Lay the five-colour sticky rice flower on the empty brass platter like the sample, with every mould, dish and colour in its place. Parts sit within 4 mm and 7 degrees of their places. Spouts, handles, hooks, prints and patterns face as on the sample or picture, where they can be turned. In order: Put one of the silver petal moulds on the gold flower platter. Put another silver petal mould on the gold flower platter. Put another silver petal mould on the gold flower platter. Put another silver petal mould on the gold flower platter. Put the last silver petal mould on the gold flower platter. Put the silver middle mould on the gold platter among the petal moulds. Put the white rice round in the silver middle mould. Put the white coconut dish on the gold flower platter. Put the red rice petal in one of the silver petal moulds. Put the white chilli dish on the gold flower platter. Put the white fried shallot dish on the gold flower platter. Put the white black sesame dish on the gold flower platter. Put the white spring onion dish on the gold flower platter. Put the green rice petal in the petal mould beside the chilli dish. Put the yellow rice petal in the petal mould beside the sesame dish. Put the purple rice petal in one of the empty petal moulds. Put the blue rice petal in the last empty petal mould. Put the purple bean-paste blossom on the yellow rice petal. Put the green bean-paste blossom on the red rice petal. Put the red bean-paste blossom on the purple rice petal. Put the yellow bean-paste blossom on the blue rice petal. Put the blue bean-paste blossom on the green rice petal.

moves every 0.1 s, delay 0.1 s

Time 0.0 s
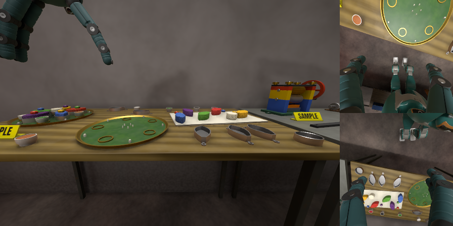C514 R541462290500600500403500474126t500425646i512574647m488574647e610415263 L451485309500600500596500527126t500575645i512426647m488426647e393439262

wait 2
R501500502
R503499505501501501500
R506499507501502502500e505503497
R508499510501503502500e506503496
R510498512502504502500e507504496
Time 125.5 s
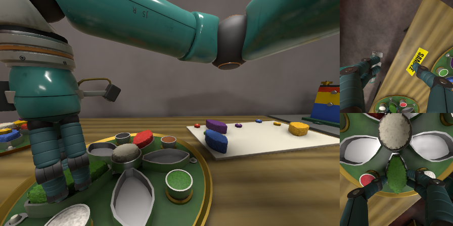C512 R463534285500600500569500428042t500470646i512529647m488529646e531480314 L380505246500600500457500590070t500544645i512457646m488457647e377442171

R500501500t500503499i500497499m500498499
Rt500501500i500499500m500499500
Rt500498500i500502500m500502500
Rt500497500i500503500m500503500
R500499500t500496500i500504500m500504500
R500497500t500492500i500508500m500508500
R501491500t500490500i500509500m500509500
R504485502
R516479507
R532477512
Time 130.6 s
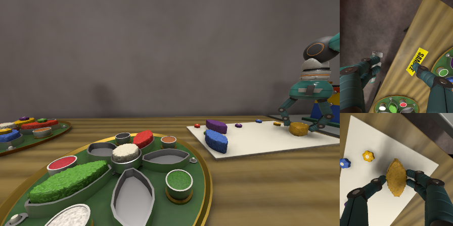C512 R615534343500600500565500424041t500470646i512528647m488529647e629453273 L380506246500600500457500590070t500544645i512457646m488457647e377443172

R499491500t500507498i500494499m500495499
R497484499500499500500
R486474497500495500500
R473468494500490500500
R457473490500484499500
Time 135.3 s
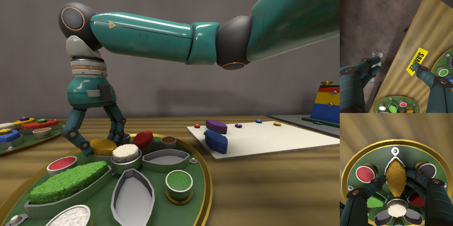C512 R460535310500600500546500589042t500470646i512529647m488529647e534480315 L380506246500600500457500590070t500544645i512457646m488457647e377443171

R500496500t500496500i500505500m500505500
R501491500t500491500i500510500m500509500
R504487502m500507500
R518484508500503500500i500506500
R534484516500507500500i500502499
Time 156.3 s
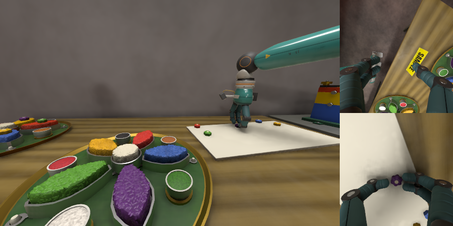C512 R570542357500600500519500598022t500478630i512518631m488518631e613472297 L380506246500600500457500590070t500544645i512457646m488457647e377443171

R500501500t500504500i500495500m500495500
Rt500504500i500495500m500495500
Rt500499500i500495500m500500499
Rt500501499i500499499m500499499
Ri500500499
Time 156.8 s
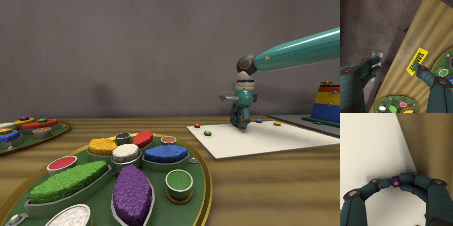C512 R570542357500600500519500598016t500480630i512512631m488514631e613472297 L380506246500600500457500590070t500544645i512457646m488457647e377443171

hold
hold
R500499500
R500497500
R499491500
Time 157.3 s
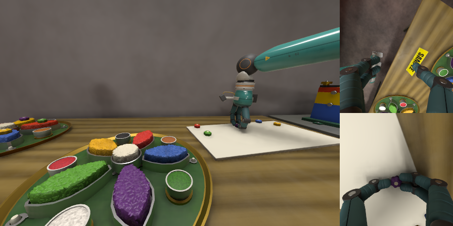C512 R570542357500600500519500598016t500481630i512513631m488514631e613472297 L380506246500600500457500590070t500544645i512457646m488457647e377443171

R496485498
R485477493500501500500
R471473487500502500500
R456479481500503500500t500502499i500498499m500498499
R446488477499504500500
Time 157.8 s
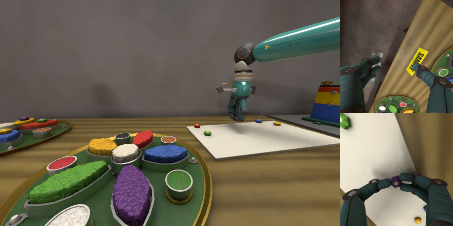C512 R561532353500600500521500598016t500481630i512513631m488514631e611469299 L380506246500600500457500590070t500544645i512457646m488457647e377443171

R441495475499504500500
R440497474500504500500
R440499474500504500500e468507521
R440499474500504500500e463506521
R440499475500504500500
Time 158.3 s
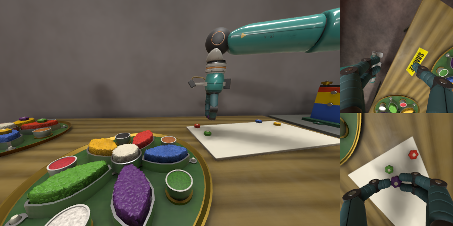C512 R529530340500600500528500596015t500481629i512513630m488514630e595473310 L380506246500600500457500590070t500544645i512457646m488457647e377443171

R440498475499505501500
R441499474499505501500
R440498474500504500500
R440499475500504500500
R440499475500504501500
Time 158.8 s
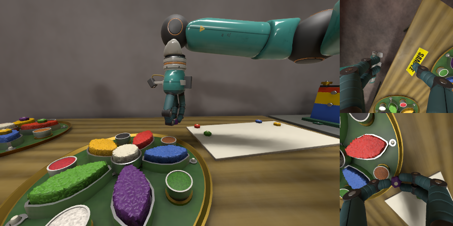C512 R497529326500600500535500594015t500481629i512513630m488514630e567477318 L380506246500600500457500590070t500544645i512457646m488457647e377443171

R440499474500504501500
R441499475500504500500
R446502477500504500500
R454504480500503501500
R470507486500502501500
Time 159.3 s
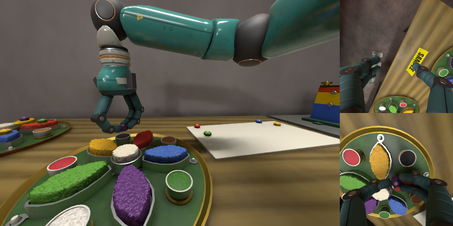C512 R466529313500600500542500591015t500481629i512513630m488514630e538478316 L380506246500600500457500590070t500544645i512457646m488457647e377443172

R484508493
R494506498
R498503500
R500501500
hold
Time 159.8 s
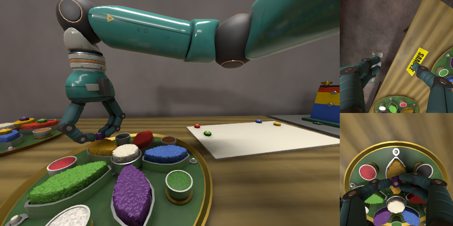C512 R459532310500600500543500590015t500481629i512513630m488514630e534479315 L380506246500600500457500590070t500544645i512457646m488457647e377443171

hold
hold
R500502501500501500500
R500504501
R500506500500501500500
R500505500
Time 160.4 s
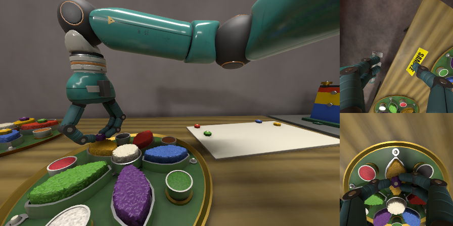C512 R459533310499600500544500590015t500481629i512513630m488514630e534480315 L380506246500600500457500590070t500544645i512457646m488457647e377443171

R500504500
hold
R500501500
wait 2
R500501500t500501500i500499500m500499500
Rt500500499i500499500m500499500
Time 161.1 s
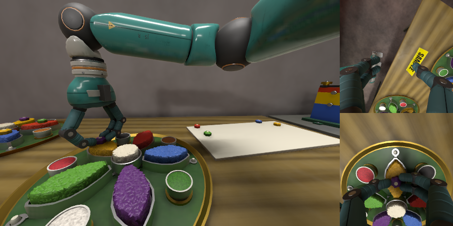C512 R459535310499600500545500589015t500481629i512513630m488514630e534481315 L380506246500600500457500590070t500544645i512457646m488457647e377443171

Rt500498500i500502500m500502500
Rt500497500i500503500m500503500
R500499500t500496501i500505500m500505500
R500496500t500493500i500510500m500509500
R501491500i500510500m500509500
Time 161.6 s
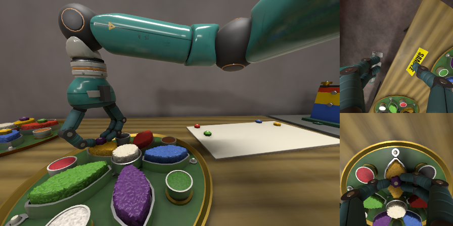C512 R459535310499600500545500589022t500478630i512516631m488517630e534480315 L380506246500600500457500590070t500544645i512457646m488457647e377443171

R505487502t500496500i500508500
R520485508500502500500m500504500
R537487515500504500500
R552492520500505500500
R559497523500506499500
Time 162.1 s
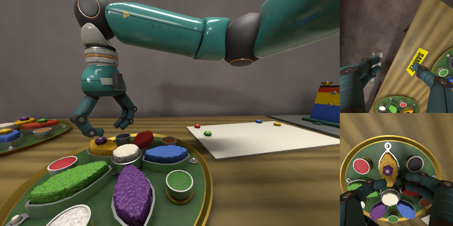C512 R471528315499600500548500588035t500473630i512525631m488525631e548477318 L380506246500600500457500590070t500544645i512457646m488457647e377443171

R561499523499506499500
R561500523499506500500
R561500524500506500500
R561501524500506499500
R561501524500506499500
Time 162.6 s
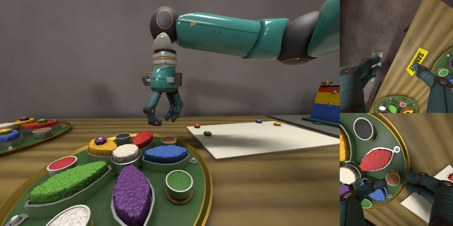C512 R503528327499600500558500582035t500473630i512525631m488525631e580476315 L380506246500600500457500590070t500544645i512457646m488457647e377443171

R560504523500506500500
R552510520500505500500
R542517516500504499500
R525518511
R511516505500501500500
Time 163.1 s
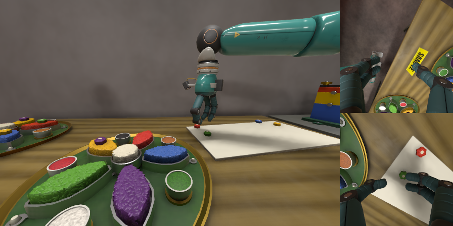C512 R531533338500600500565500576035t500473630i512525631m488525631e599476307 L380506246500600500457500590070t500544645i512457646m488457647e377443171

R503510502
hold
R500501500
hold
hold
hold
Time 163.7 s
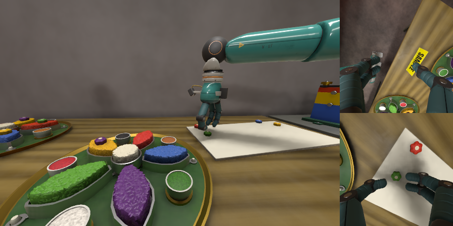C512 R532536338500600500565500576035t500473630i512525631m488525631e600477307 L380506246500600500457500590070t500544645i512457646m488457647e377443171

R500504499t500508500i500495500m500495500
R500508499
R500511500i500495500m500495500
R500512500i500495500m500495500
R500511500i500495500m500495500
R499509500t500501500i500495500m500495500
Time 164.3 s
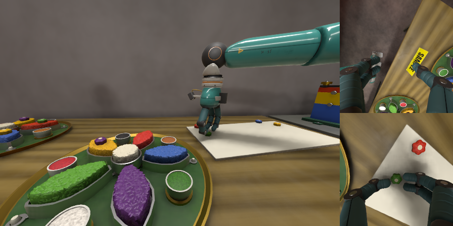C512 R532541338500600500565500576022t500481630i512519631m488519631e600479306 L380506246500600500457500590070t500544645i512457646m488457647e377443171

Rt500502500i500495500m500495500
Rt500503500i500495500m500495500
R500500500t500499500i500495500m500499500
Rt500500498i500499499
Ri500500499m500500499
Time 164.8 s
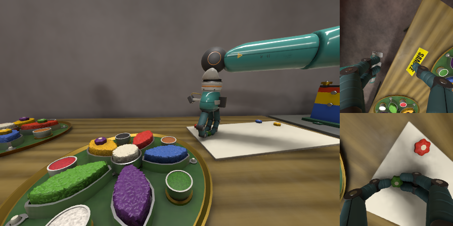C512 R532543338500600500565500576016t500481630i512514631m488515631e600480307 L380506246500600500457500590070t500544645i512457646m488457647e377443171

Rt500503499i500500499m500498499
hold
hold
R500499500
R500497500i500498500
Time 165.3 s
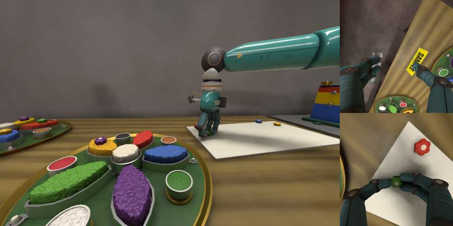C512 R532543338500600500565500576015t500482629i512515631m488514630e600480307 L380506246500600500457500590070t500544645i512457646m488457647e377443171

R500492500
R498487499500501500500
R490480496500503500500
R479475492500505500500
R465477488500508500500e473493515
